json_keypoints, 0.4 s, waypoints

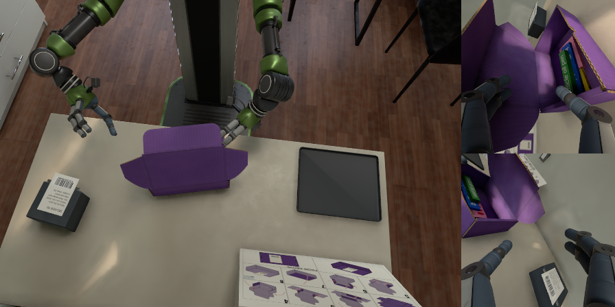R 492 -206 171, 78 61 -13, 44 -38 82, 84, tips 0 -51 146, 12 50 147, -12 50 147. L 473 132 123, 71 -63 -32, -37 6 -93, 70, tips 0 37 145, 12 -50 147, -12 -50 147. Base. Camera 879 194 1034, -39 -3 -92, -12 99 2
{"right": {"points": [397.9, -279.5, 186.7, 468.9, -186.2, 128.6, 514.2, -226.0, 213.5], "thumb": [0.0, -51.0, 145.7], "index": [11.5, 50.1, 146.7], "middle": [-11.5, 50.4, 146.7]}, "left": {"points": [388.2, 208.1, 161.3, 456.1, 135.0, 80.9, 489.7, 129.8, 164.6], "thumb": [0.0, 37.3, 145.5], "index": [11.5, -50.2, 146.8], "middle": [-11.5, -50.0, 146.8]}, "base": [0.0, 0.0, 0.000]}

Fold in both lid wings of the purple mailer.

{"right": {"points": [442.0, -313.7, 127.6, 496.2, -203.3, 82.9, 556.0, -254.2, 152.2], "thumb": [0.0, -51.2, 145.7], "index": [11.5, 50.3, 146.7], "middle": [-11.5, 50.8, 146.7]}, "left": {"points": [411.4, 234.9, 121.0, 469.2, 130.3, 60.9, 531.1, 181.5, 148.1], "thumb": [0.0, 66.4, 142.9], "index": [11.5, -50.4, 147.0], "middle": [-11.5, -50.2, 146.7]}, "base": [0.2, 0.0, 0.000]}
